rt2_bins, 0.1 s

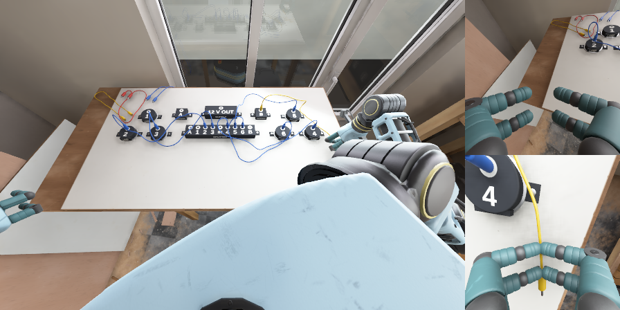R 176 -561 37, 0 0 -100, -34 -94 0, 0, tips 19 -8 108, 19 3 108, -19 6 107, -19 -8 106. L 460 394 183, 78 0 -62, -18 -95 -23, 26, tips 19 21 109, 19 -21 109, -19 -21 109, -19 21 109. Base. Head -30 61. Camera 107 -33 575, 41 -24 -88, -51 -86 0

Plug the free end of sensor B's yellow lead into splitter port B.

0 128 129 129 128 128 128 254 128 128 128 128 128 128 128 128 128 128 128 128 128 128 128 128 128 128 197 128 128 128 128 128 128 128 128 128 128 128 128 128 128 128 128 128
